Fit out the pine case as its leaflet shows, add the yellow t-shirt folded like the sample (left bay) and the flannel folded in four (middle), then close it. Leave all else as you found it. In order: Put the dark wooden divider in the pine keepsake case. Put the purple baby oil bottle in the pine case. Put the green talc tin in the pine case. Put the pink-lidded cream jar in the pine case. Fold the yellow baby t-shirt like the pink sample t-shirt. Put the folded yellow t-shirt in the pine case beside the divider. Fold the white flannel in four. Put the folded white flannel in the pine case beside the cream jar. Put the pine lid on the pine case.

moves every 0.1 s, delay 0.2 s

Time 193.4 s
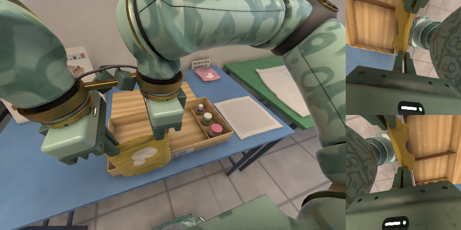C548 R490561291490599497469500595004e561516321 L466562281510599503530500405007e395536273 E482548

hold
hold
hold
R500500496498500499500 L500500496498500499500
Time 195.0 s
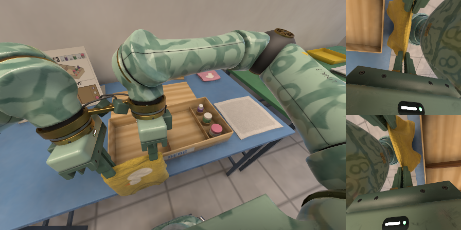C548 R486574284498596472470526592003e554527324 L462575274518596478529474408007e390551267 E482548

R495506515 L495505515
R496504512 L496503512
R498502508 L497502508
R499501503500500500500
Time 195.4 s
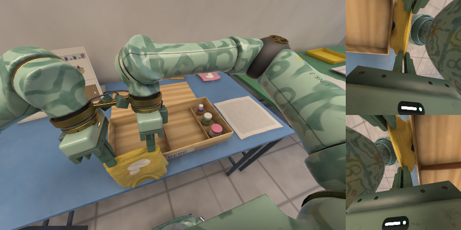C548 R483577292498596472470526592003e554531324 L460578281518596478529474408007e388550266 E482548

L500500500
hold
hold
R501499500
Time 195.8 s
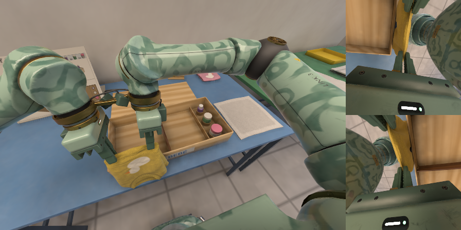C548 R483578293498596472470526592003e554531324 L459578282518596478530474408007e388550266 E482548

hold
L500499500
R499500502 L499500502
R498502504499500500500 L498502504
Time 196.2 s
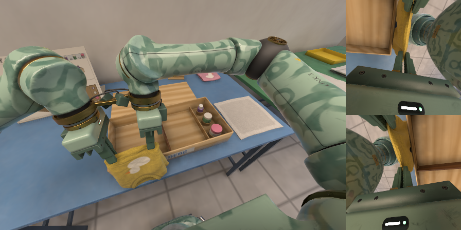C548 R483578293498596472470526592003e554531324 L459578282518596478530474408007e388550266 E482548

R498504507 L497504508499500499500
R497505510499500499500 L497505510498500499500
R496506513498500499500 L496506512
R495506515498500499500 L495506514498500500500
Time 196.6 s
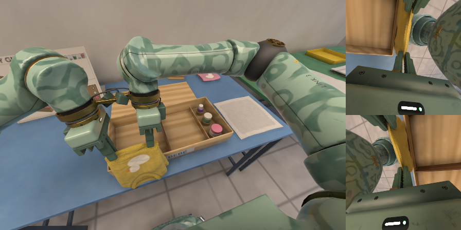C548 R482579296498596471470527592003e554532324 L458580285518596477529473408007e388550265 E482548

R495507515498500499500e496510500 L495506515
R495507514498500499500 L495507515498500499500
R495508514498500500500 L495508514498500499500
R496509514498500500500 L496509514498500499500
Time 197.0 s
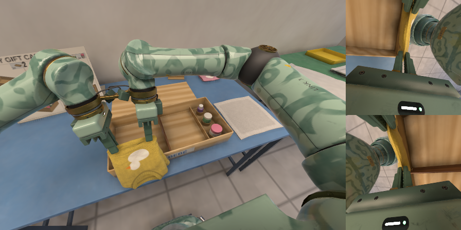C548 R480582302500595468471531591003e552536324 L456583292519595474529470409007e389550266 E482548

R496509513498500499500 L496509514498500499500
R495509513498500499500 L496509513498500500500
R495509513498500499500 L495509513498500500500
R496509514498500499500 L496509514498500499500
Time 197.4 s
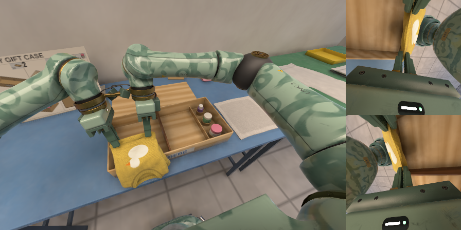C548 R478586309501593464471534589003e550539324 L454587298520593471528466410007e390550267 E482548

R496510513 L496510513
R496511512499500500500 L496510513499500500500
R496511513 L496511513
R496511513 L496511513
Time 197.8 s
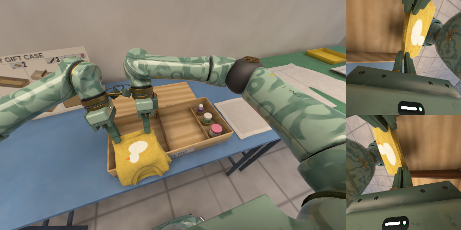C548 R476591315502592462472537588003e546542324 L452591304521592468528463412007e392551269 E482548

R495511512 L496511512
R495511512 L496511512
R496512513 L496512512
R496512513501500500500 L496512512
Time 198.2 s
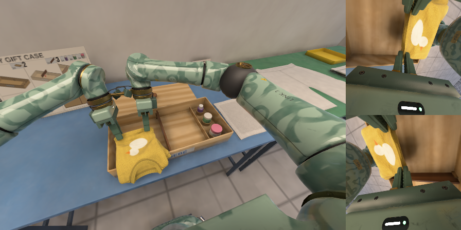C548 R474596321502592461472538588003e543545323 L450597310521592467528462412007e395551271 E482548

R496512512502500501500 L496512512501500501500
R496512511502500501500 L496512512502500501500
R497511510 L496511511
R497510509502500500500 L497510509502500500500
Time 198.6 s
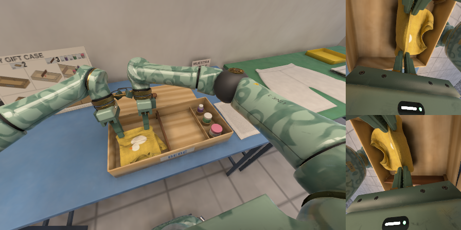C548 R472602326501593462471536589003e539548322 L448602316521592468528463411007e398552273 E482548

R497507507502500501500 L498507507
R498504505 L499504505
R500502502 L500502502501500501500
hold
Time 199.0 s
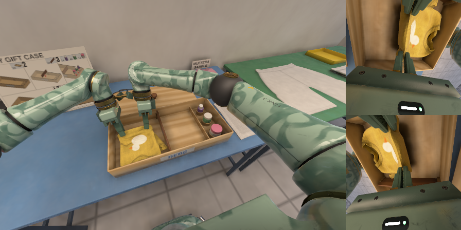C548 R471606330501593464471535589003e537551321 L447606320521593470528465411007e400554274 E482548

hold
hold
R500499501 L499499501
R499499502501500500500 L499499502
R499499503 L500499503501500500500
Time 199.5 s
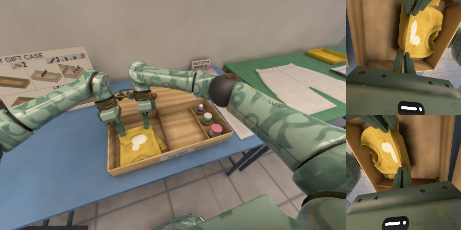C548 R471606331500593464471534589003e536551321 L447607320520593471529466410007e400554274 E482548

R499499505501500500500 L500499505
R499499506 L499498506502500500500
R499499507502500501500 L498498507
R499498507 L498499507502499501500
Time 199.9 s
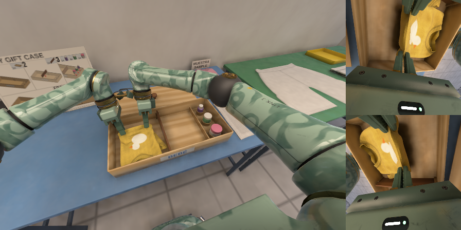C548 R471606332500594465471533590003e535551320 L447607322520594471529466410007e401554275 E482548

R500498507 L500499507
R501499506501500500500 L501499506
R502499506502500500500 L503499506501501500500
R504498506 L505498505
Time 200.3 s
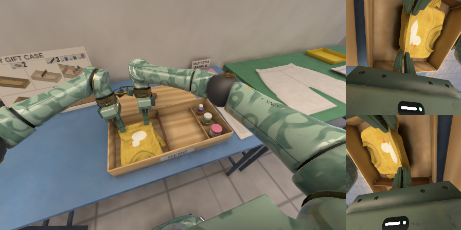C548 R470605336500594467471532590003e534551320 L446606325519595474530469410007e402553276 E482548

R505498505501500501500 L505498505501500501500
R506499505501500501500 L506499505502499501500
R507499504501500500500 L507499504
R506499503501500500500 L506499503501500500500
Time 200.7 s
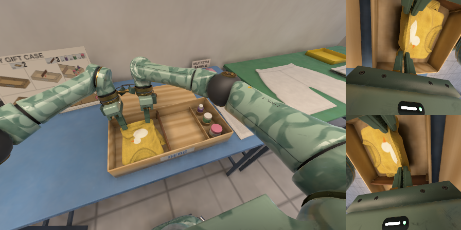C548 R472605338499595469471530591003e535550320 L448606328519595475529470409007e405552277 E482548

R505499502 L505499502
R504500501 L504499501501500500500
R503500501501500500500 L503499501
hold
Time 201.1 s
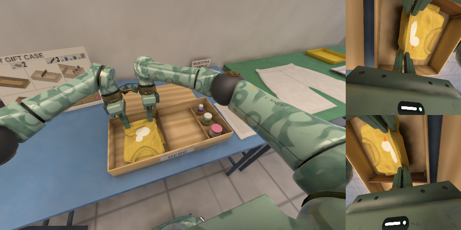C548 R474605340499595470471528591003e538550321 L450606329519595476530472409007e407552278 E482548

hold
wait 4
R500500499499500500500 L500501500
R500502500 L500503500499500500500
R500505500498500500500 L500505500498500499500
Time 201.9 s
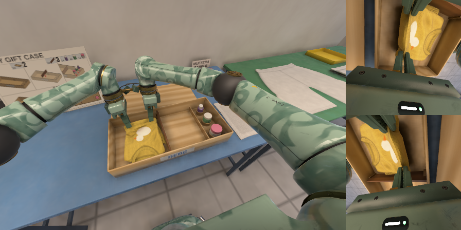C548 R475605340499596471471528592003e538550321 L451606330519596477530472409007e407552278 E482548

R500507500497500499500 L500506500497500499500
R500508500497500499500 L500508500497500499500
R500509500498500499500 L500509500497500499500
R500509500 L500510500499500500500
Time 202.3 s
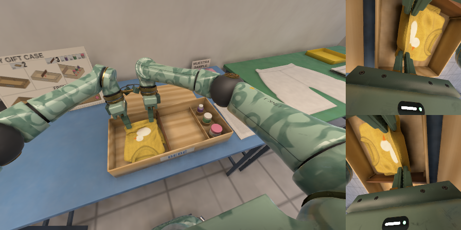C548 R475607341499595468471531591003e536552321 L451608330519595474530469410007e409553279 E482548

R500509500 L500509500
R500508500502500501500 L500508500502500501500
R500508500503500501500 L500508499503500501500
R501506499502500501500 L501506499
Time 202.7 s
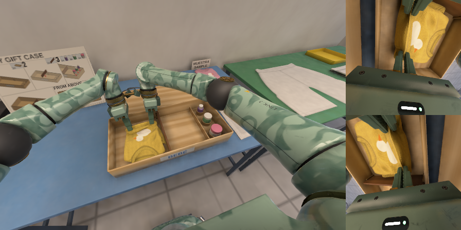C548 R475612341500594466471533590003e534554320 L451612330520594472529467410007e411555280 E482548

R500503499 L500503499502500500500
R500501499 L500501500
hold
hold
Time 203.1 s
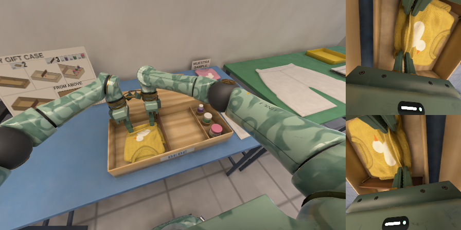C548 R475614341499595469471530591003e536556320 L451615330519595475529470409007e410557279 E482548

hold
R500500501501500500500 L500499500
R500499502502500500500 L500499502501500501500
R499498503503500501500 L499499504503500501500
R498498505504500502500 L498498505504500501500
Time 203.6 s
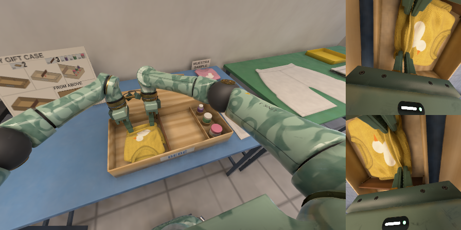C548 R475615341499595469471529591003e536556320 L451615330519595476529471409007e410557279 E482548

R498498506505500502500 L498498505505500502500
R498499507505500502500 L498498507505500502500
R498499507505500501500 L498499507505500501500
R498500506505500501500 L498500506505500501500
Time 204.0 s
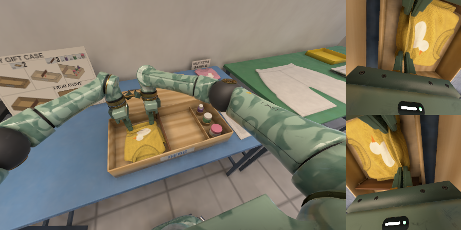C548 R474614343497597475470523593003e537555320 L450615333517597481530477408007e409556278 E482548

R498500504504500501500 L498500504504500502500
R500500503502500501500 L499500502
R500500501501500501500 L500500501501500500500
hold
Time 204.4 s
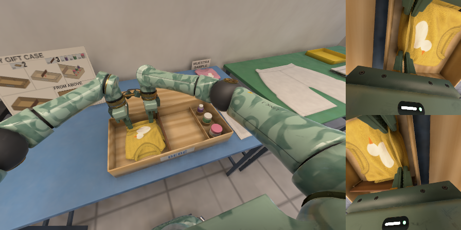C548 R473614346496598481470517594003e538555320 L449615335515598488530483406007e408557278 E482548

hold
hold
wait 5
R501499499500500500510 L500499499500500500505
R501498498500500500515 L501498498500500500512
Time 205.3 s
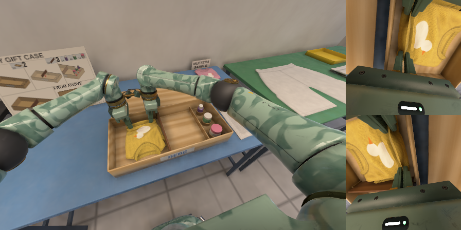C548 R473614346495598482470516594003e538555320 L449615336515598488530484406007e408557278 E482548

L501497498
R500497498 L501497498
hold
R501498499 L500498499
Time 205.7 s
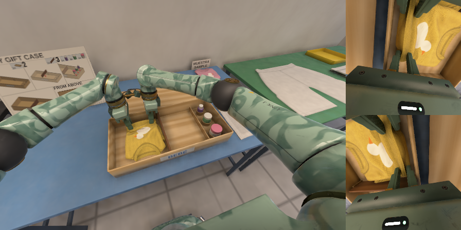C548 R473614346495598482470516594018e539555320 L449614335515598488530484406019e408556278 E482548

R501494499 L500494499e500501500
R500488499 L500488499
R500484499501500500500 L500484499501500501500
R501482499502500501500 L501482499502500501500
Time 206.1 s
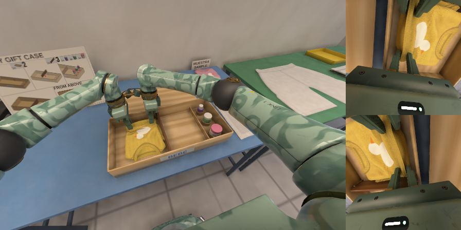C548 R473612345495598482470516594018e539554321 L449613335515598488530484406019e407556277 E482548

R502479498502500501500 L501479497502500501500
R502476496502500501500 L502476495502500501500
R502475493503500501500 L502474493503500501500
R502476493504500501500 L502476493504500501500
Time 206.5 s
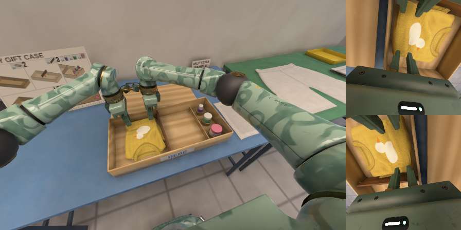C548 R473604345494599484470513594018e541550322 L449605334514599491531487406019e405553277 E482548

R502485495 L501485495
hold
hold
hold
